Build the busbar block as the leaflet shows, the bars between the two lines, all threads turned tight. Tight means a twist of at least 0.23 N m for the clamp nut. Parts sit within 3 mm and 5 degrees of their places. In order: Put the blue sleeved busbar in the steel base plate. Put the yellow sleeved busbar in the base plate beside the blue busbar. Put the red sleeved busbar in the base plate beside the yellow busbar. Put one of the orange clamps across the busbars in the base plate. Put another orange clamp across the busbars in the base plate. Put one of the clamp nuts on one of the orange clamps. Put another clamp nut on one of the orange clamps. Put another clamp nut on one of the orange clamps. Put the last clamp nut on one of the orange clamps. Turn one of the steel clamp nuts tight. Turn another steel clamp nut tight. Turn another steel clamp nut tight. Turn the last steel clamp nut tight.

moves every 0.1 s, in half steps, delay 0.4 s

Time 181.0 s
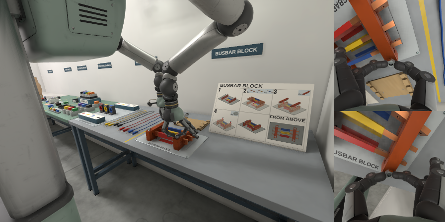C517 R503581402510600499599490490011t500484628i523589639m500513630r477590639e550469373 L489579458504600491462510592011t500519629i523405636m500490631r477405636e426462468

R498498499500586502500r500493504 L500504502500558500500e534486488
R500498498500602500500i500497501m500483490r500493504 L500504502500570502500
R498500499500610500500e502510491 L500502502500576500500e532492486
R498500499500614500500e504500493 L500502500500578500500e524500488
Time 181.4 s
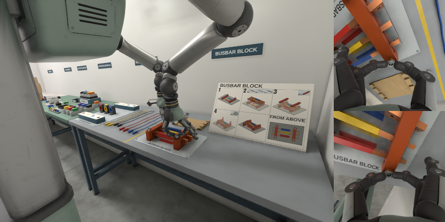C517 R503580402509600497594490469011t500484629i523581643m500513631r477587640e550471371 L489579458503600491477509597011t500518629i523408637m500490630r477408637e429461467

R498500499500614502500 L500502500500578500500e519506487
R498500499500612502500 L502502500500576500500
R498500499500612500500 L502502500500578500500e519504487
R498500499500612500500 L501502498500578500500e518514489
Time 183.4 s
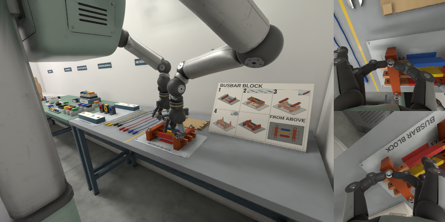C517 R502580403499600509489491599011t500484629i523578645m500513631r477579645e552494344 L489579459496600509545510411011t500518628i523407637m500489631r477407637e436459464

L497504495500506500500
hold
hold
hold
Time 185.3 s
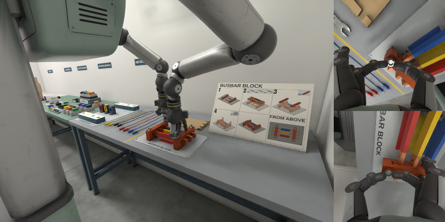C517 R503580403503600509535490593011t500484629i523578645m500513631r477579645e554489350 L489579459499600510514510402011t500518629i523408637m500489631r477408637e436457464

R498498499502406500500t500492500i500509495m500509500r500509495 L497500497500406500500t500507500i500497497m500491500r500496497
R498498499502394500500t500491500i500517491m500509499r500514492 L497502497500394500500t500506500i500494495m500489499r500492494
R498498499500390500500t500495500i500515491m500505500r500514492 L497500497500390500500t500503500i500492494r500491493
R498498499500392500500t500499500i500513492r500513491 L498498499502392500500t500500501i500493494m500497499r500492494
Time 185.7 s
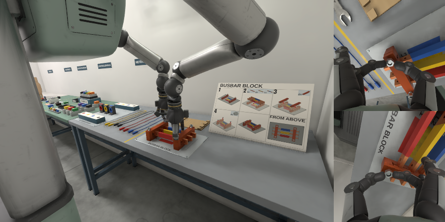C517 R503580403499600510491490599017t500481629i523578645m500516631r477579645e556486350 L489579459495600508555510417017t500521629i523407637m500485631r477409638e436460464

R498498499500390500500t500502500i500511492m500499500r500509493 L498498499502390500500t500499500i500495496m500501500
R496498499500390500500r500505496 L498498499500392500500r500497497
R498498499500390500500i500505495r500504497 L498498499500390500500t500499500
R500500500500392500500i500502498r500504497e493472539 L500500498502390500500
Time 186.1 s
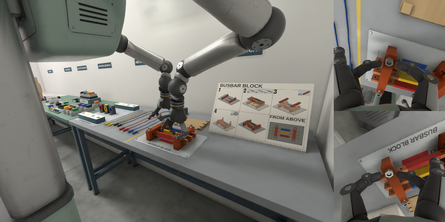C517 R502581402492599506421490561029t500475629i523595635m500522631r477596635e558481351 L489580458490600502598510484030t500524629i523400631m500476630r477400632e434468463

R498498499500392500500r500504496 L500500498502392500500
R498498499500390500500 L498498499500392498500
R498498499500390500500 L498498499500392498500
R498498499500392498500e477472549 L498498499500392500500
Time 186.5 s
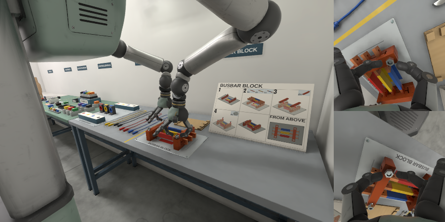C517 R502581402489599499401489494027t500477629i523601630m500522631r477599633e558475357 L489580458491599495584510553028t500524629i523397629m500478630r477398629e430474463

R498498499500390498500r500501499 L500498498500390500500
R498500499500392500500 L500498498500392498500
R498500499500392500500e475468543 L500500498500392498500
R500498500500390500500 L500498498500390500500
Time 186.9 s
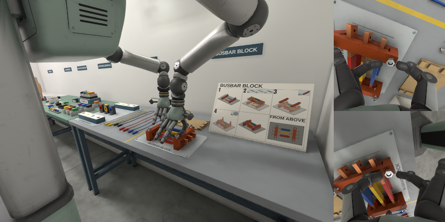C517 R502580402493599491438489422027t500477629i523603629m500522631r477602630e554469367 L489580458498599490518510598027t500523629i523398629m500478630r477398629e423480463

R500498500500392498500 L500498498500392500500
R500498498500392498500 L500500498501392498500
R499498496500390498500e486488518 L500500498501390498500
R500498498500392498500e495500505 L500498498500392498500
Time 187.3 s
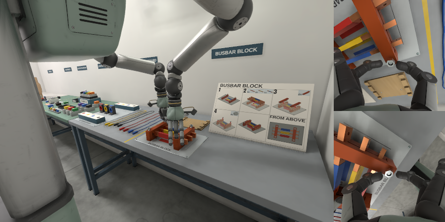C517 R503581402502599489525489404027t500477629i523602629m500522631r477602629e548463376 L489580458507599492433511573027t500523629i523398629m500478630r477398629e415486463

R500500498500392500500e501510496 L500498498500390500500e498514490
R500502498500394500500e503504495 L500500498500394500500e507502496
R501502498500406498500e510510489 L501498498500406498500e512496499
R500500498500426498500 L500498498500426498500e515494501
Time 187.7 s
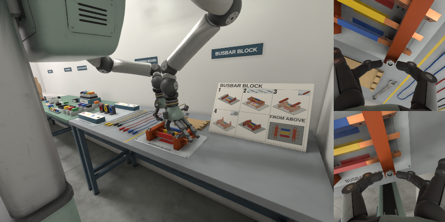C517 R503580403510599494587488453027t500477629i523602629m500522631r477602629e545460381 L489580458511599500401511500027t500523629i523398629m500478630r477398629e410493460

R500500498500458500500 L498500499500458500500
R500498500502486500500e507500494 L500500498500486500500
L500498498
R499498496500500500500
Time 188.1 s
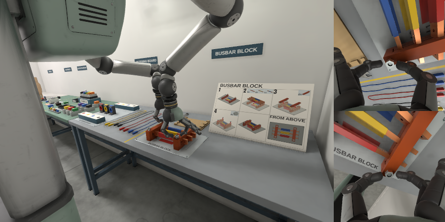C517 R503581402512599501599488510027t500477629i523602629m500522631r477602629e546461379 L490580459510599506417511445027t500523629i523398629m500478630r477398629e411493460

R500498498
hold
hold
Lt500501500
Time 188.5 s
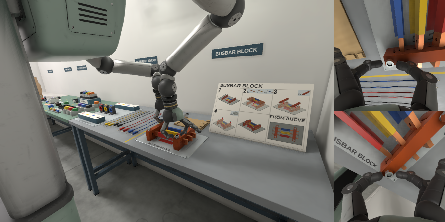C517 R503581403512599502598488516027t500477629i523602629m500522631r477602629e547461379 L490580459509599506421511440027t500523629i523398629m500478630r477398629e412493460

Rt500504500m500496500 L498498499t500497500m500504500
R499498496500502500500t500505500m500495500 L498498499502500501500t500496500m500505500
Rm500495500
Rt500504500m500495500 L500500498500502500500t500496500m500505500
R500498498500502500500t500503500m500495500 L498500499500504500500t500497500m500505500
R498498499500506500500t500503500m500495500 L498498499500506500500t500497500m500505500
R498498499500512500500t500503500m500495500 L500498498500512500500t500497500m500505500
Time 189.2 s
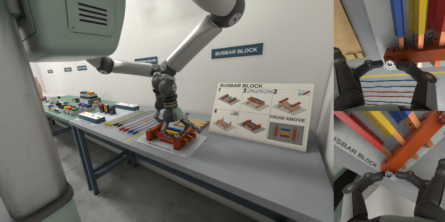C517 R503581402512599502598488515021t500480629i523602629m500518631r477602629e547461379 L489580459509599507421511440022t500521629i523398629m500481630r477398629e412493460

R498500499500522500500t500504499m500500499 L500498498500522500500t500496500m500499500
R500500498500542500500t500502497i500498501m500494496r500499501 L497498497500542500500t500499499m500503499
R500500498500562500500t500505496i500494505m500488493r500496504 L497498497500562500500t500496497i500502502m500509495r500504504
R500500498500584500500t500508494i500494505m500483490r500494505 L500500498500584500500t500493495i500506505m500516491r500506505
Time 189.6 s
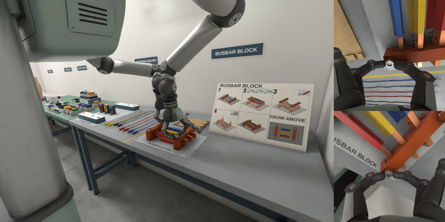C517 R503581402512599501599488512014t500483630i523602629m500514631r477602629e547461379 L489580459509599507419511443014t500518629i523398629m500486631r477398629e412492460

R498500499500600500500i500494505m500484491r500494505 L500500498500602502500t500492494i500508506m500516490r500506505e510470516
R497500497502608500500t500509494i500494505m500484491r500494505 L498500499500610502500t500490495i500507506m500516491r500506505
R497500497502610500500t500509495i500493505r500494505 L498500499498612500500i500506505r500506505
R498500499500610502500i500493504r500493505 L498500499498612500500i500507505r500507505
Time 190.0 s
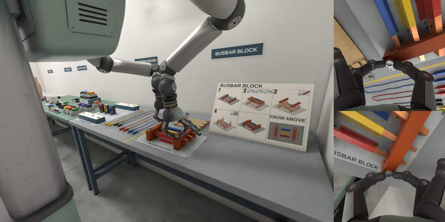C517 R503581402512599496596488475012t500483629i523599632m500513630r477601631e547465377 L489580458511599503403511477012t500517629i523398630m500487630r477399630e411490462

R498500499500610502500i500493504r500493505 L500500498500612500500r500506505
R498500499500610500500i500493504 L500500498500612502500
R498500499500610500500i500493504r500495503 L500500498500612502500i500504502m500516491r500504502e549466498
R500500498500608500500i500493504r500497502e516520463 L500500498500612500500t500490494i500504502r500502501
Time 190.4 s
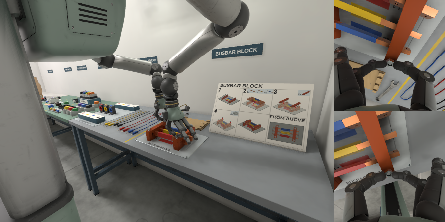C517 R503581402506599489548488413011t500484629i523592637m500513630r477594636e549472372 L489580458509599494417511555012t500517629i523406637m500487630r477406636e414483465

R500500498500610500500i500493503 L500500498500612500500i500505503
R500500498500610500500i500495503r500498501 L500500498500610502500i500505503
R500500498500610502500 L499500496500612502500
R500500498500608502500 L499500496499612502500
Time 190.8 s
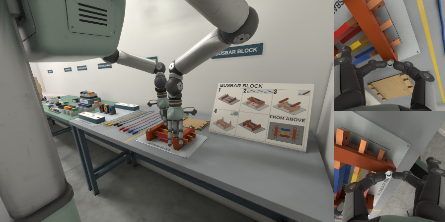C517 R502581402496599488467488406011t500484629i523584642m500513630r477587641e553477364 L489580458502599489487511599012t500517629i523413641m500487630r477413642e423476465

R500500498500610500500e511520460 L499500496499612502500
R500500498500608500500r500498501 L499500496500612500500
R500502498500608500500 L499500496500612500500
R500502498500610500500 L499500496500610500500e533466490
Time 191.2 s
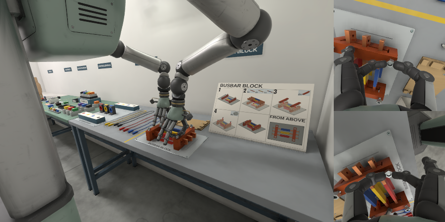C517 R502581402488599495409487461011t500484629i523579645m500513630r477585642e556483354 L489580458493599492565511575012t500517629i523418644m500487630r477416643e432470463

R500502498500612500500 L499500496500612502500
R500502498500612500500r500498501 L500500498500614502500
R500502498500610500500 L500500498498614500500e499496502
R500502498500610500500 L499500496498612500500e476518512
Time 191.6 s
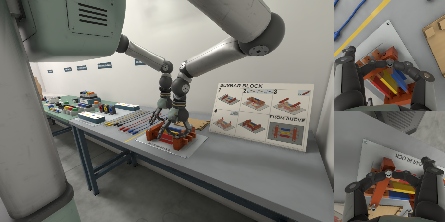C517 R502581403489599505409488540011t500484629i523578645m500513630r477583643e557488346 L489580459489599500599511502011t500517629i523419644m500488630r477416643e438463462

R500502498500608500500e487518505 L499500496500610500500
R500502498500596500500e496492526 L497500497500598500500
R500502498500580500500e500478535 L499500496500580502500
R500502498500546500500 L497500497500546502500e502494500
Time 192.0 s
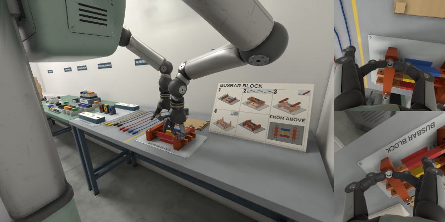C517 R502581403496599511469488594011t500484629i523578645m500513630r477582644e554493343 L489580459493599508566511426011t500517629i523419644m500488630r477416643e438460462

L497500497500516500500
hold
hold
R500498498500500500500
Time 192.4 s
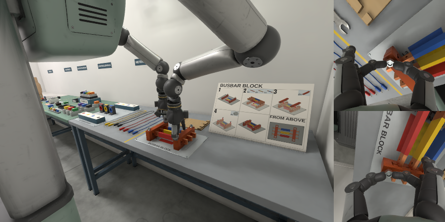C517 R503581403504599511533488594011t500484629i523578645m500513630r477582644e553491347 L489580459499599512507512401011t500517629i523419644m500488630r477416643e438456463

hold
hold
hold
R500500498t500506497m500490495 Lt500494497m500510495r500497498
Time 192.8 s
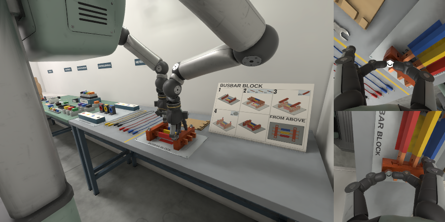C517 R503581403504599511536488593011t500484629i523578645m500513630r477582644e553492347 L489580459499599512504512401011t500517629i523419644m500488630r477416643e438456463

R500502498500496498500t500501499m500498499 L497500497500496500500t500499499m500502499r500499500
R500500498500488498500t500499500m500501500 L497500497500488500500t500501500m500499500
R500500498500476500500 L497500497500476500500
R500500498500452500500t500498500m500501500 L498500499500450498500t500502500m500499500
R498498499500428500500t500498500m500502500 L498498499500426498500t500502500m500499500r500501501
R498498499500406500500t500495500m500505500e517474496 L498498499500408500500t500505500i500496498m500495500r500497498
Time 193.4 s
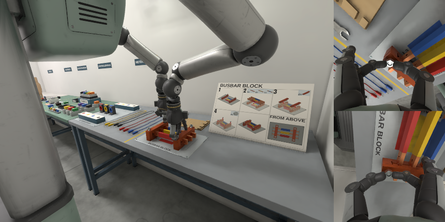C517 R503581403504599511532488594012t500484629i523578645m500513630r477582644e553491348 L489580459499599512507512401012t500517628i523419644m500487630r477416643e438457463

R498498499502394500500t500493500i500511494m500508500r500509494 L498500499500396500500t500507500i500489493m500492500r500490494
R498500499502390500500t500495500i500514492m500508500r500513492 L500498498502390500500t500506500i500485490m500491500r500492495
R496498501500392500500i500514492m500504500r500513491e509472520 L498498499502392500500t500503500i500486490m500496500r500487491
R498498500500392500500i500513491r500513491 L498498499502392500500i500489492r500492494
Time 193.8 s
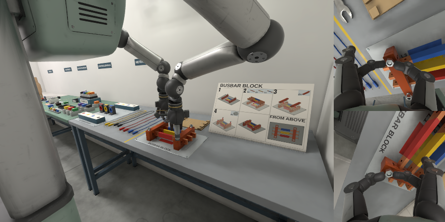C517 R503581403497599511472488595018t500480629i523578645m500517630r477582644e556488346 L489580459493599509563511423018t500520628i523417643m500484630r477415643e437461463

R498498500500390500500i500511491r500510492 L496500501502390500500i500492494r500494495
R498498499500390498500i500509493 L498498499501392498500r500494495
R498498499500392498500i500506495e492470545 L500498498500392498500t500499501i500498498r500494495
R498498499500390500500r500503497 L498498499500390500500
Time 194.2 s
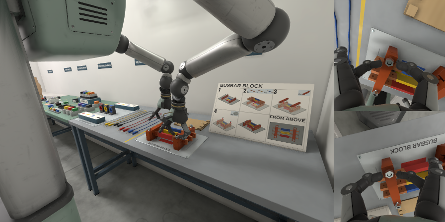C517 R502581403489599507417487554028t500477628i523593637m500522630r477595635e558482349 L489580458488599502598512484028t500524628i523403634m500478630r477405635e435469462

R498498499500390500500i500501499 L497500497500390500500i500498498
R498498499500390498500 L498500499502392500500i500497497
R498498499500392498500i500503497e476470555 L500498498501392498500
R498498499500392500500 L500498498500392498500
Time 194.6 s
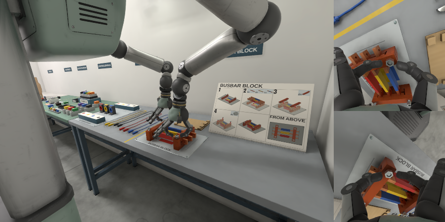C517 R502581402487599497404487475028t500476629i523602630m500522630r477599632e557476357 L489580458491599493578512561028t500523629i523400631m500478630r477398630e431475462

R498498500500390500500 L498498499500390498500
R498500499500390498500 L500498498500390498500
R500498498500390498500 L500498498500390500500
R500498498500392498500e473470542 L500500498500392500500
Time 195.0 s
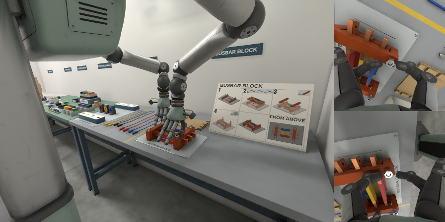C517 R502581402494599489453487413028t500476629i523601631m500522630r477600632e553470368 L489580458499599488509512599027t500523629i523400631m500478630r477398629e422481463

R500498498500392500500 L500498498501392498500
R498498499500392500500 L500498498501392498500
R500500498500392498500e486488518 L500498498500392498500
R500500498500392498500e493498506 L500500498500392498500e491522488
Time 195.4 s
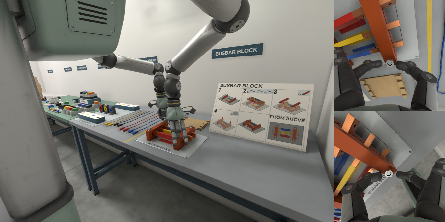C517 R503581402506599488542487410028t500476629i523601631m500522630r477600632e547464377 L489580458509599492426512566027t500523629i523400631m500478630r477398629e414487462

R500500498500394498500e505504495 L500500498502394500500
R500500498500404500500e510506489 L501498498502404500500
R501500498500424500500e513510485 L499500496500422498500
R501500498500454500500 L500498498500454498500
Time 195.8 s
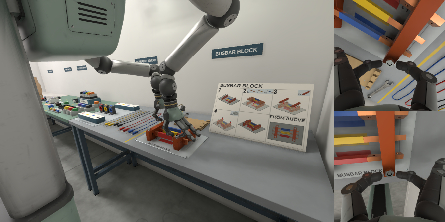C517 R503581402512599495591487460028t500476629i523601631m500522630r477600632e544461381 L489580459513599500401513501027t500523629i523400631m500478630r477398629e408494460

hold
R498498499500498500500
L500500498500500500500
hold
